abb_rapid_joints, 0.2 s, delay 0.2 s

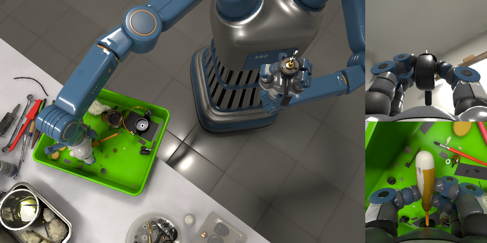R joints -123 -68 -118 24 108 -87 -51, 454 -660 56, 2 0 -100, -97 -23 -2, 12, tips 0 -18 106, 15 18 109, -15 16 109. L joints 19 104 64 96 71 84 -156, 414 -126 324, 5 -16 99, -33 -93 -14, 22, tips 0 23 115, 15 -22 117, -15 -22 117. Torso joints 85. Camera 687 -402 901, -31 4 -95, 14 99 0
T_ROB_R: MoveAbsJ [-122.6,-68.0,-118.0,23.6,108.4,-86.8,-50.8], vmax, fine, tool0;
T_ROB_R: g_MoveTo 12.0;
T_ROB_R: Set_thumb [0.0,-17.5,106.0];
T_ROB_R: Set_index [15.3,17.6,109.1];
T_ROB_R: Set_middle [-14.8,16.5,108.5];
T_ROB_L: MoveAbsJ [19.3,104.3,63.8,96.4,71.4,83.7,-155.7], vmax, fine, tool0;
T_ROB_L: g_MoveTo 22.5;
T_ROB_L: Set_thumb [0.0,23.0,115.3];
T_ROB_L: Set_index [15.2,-21.8,116.7];
T_ROB_L: Set_middle [-15.2,-22.4,116.8];
Set_torso [85.2];

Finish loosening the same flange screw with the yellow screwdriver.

T_ROB_R: MoveAbsJ [-124.1,-66.0,-116.8,20.9,107.7,-90.3,-52.0], vmax, fine, tool0;
T_ROB_R: g_MoveTo 0.0;
T_ROB_R: Set_thumb [0.0,-9.1,100.4];
T_ROB_R: Set_index [15.3,7.8,103.0];
T_ROB_R: Set_middle [-15.0,8.5,103.5];
T_ROB_L: g_MoveTo 7.3;
T_ROB_L: Set_thumb [0.0,6.9,106.2];
T_ROB_L: Set_index [5.2,-6.9,107.8];
T_ROB_L: Set_middle [-6.2,-10.4,110.7];
